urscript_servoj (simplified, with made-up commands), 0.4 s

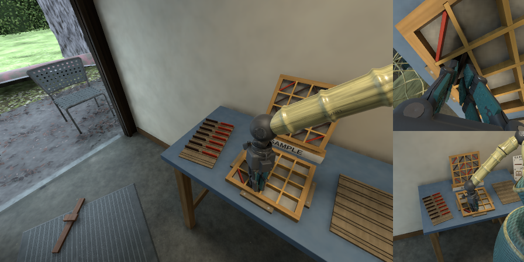R joints 135 30 34 126 120 56 48, 565 -194 38, -20 -5 -98, 26 -97 0, 14. Torso joints 592. Base. Camera 172 -46 607, 76 13 -64, 14 -99 -4
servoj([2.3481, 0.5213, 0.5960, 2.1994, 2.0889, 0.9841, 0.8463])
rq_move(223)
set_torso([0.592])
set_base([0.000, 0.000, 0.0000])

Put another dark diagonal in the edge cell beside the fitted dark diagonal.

servoj([2.3564, 0.5213, 0.6026, 2.1992, 2.0999, 0.9931, 0.8442])
rq_move(228)
set_base([0.000, 0.000, -0.0001])
